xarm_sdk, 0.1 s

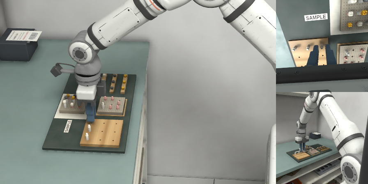R 668 -2 50, 1 0 -100, 19 -98 0, 16. Base. Camera 271 876 815, 23 -78 -58, -96 -27 -2
arm.set_servo_cartesian([668.3, -1.7, 49.8, 179.9, -0.4, 11.1])
arm.set_gripper_position(127)
base.move(0.0, 0.0, 0.0)

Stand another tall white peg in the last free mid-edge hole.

arm.set_servo_cartesian([668.4, -1.4, 44.0, 179.9, -0.4, 11.1])
arm.set_gripper_position(142)
base.move(0.1, 0.0, 0.0)
